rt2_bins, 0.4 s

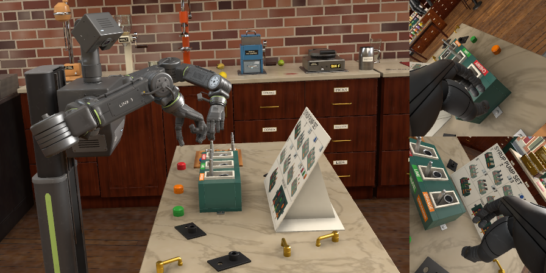R 392 -332 1053, 0 1 -100, 85 52 0, 41, tips 13 12 105, 20 66 106, 5 66 105, -8 34 55, -18 32 50. L 443 136 940, -4 0 -100, 17 99 -1, 14, tips 13 -27 103, 19 -54 104, 5 -54 104, -8 -34 54, -18 -33 49. Base. Camera 486 -1825 1448, -3 97 -25, 100 2 -5

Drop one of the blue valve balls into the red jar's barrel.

0 128 128 128 128 128 128 123 128 128 128 128 128 128 128 128 128 128 128 128 128 128 128 103 189 100 128 122 81 175 128 133 129 128 125 128 128 126 129 127 128 129 128 128 129 128 128 128
